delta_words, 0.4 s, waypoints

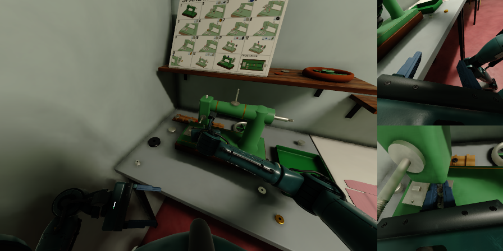R 71 371 464, 6 46 88, 100 0 -6, 12. L -103 420 163, 94 33 9, -8 47 -88, 76. Base. Head 4 36. Camera 1253, 0 59 81, 100 0 0

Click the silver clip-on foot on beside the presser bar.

R right 1 down 1 away 9 close 12 B500500500
